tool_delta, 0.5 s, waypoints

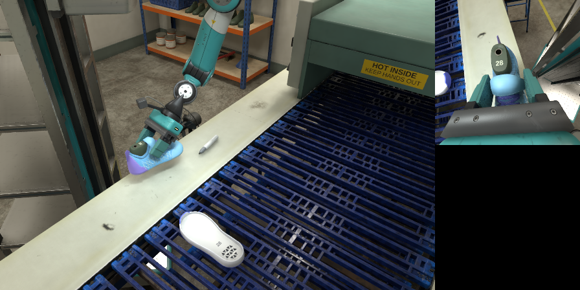R -193 590 752, -54 65 -54, -70 1 71, 57. Camera 688, 0 61 79, 100 -1 0

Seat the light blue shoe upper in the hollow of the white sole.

R515391510546496459481
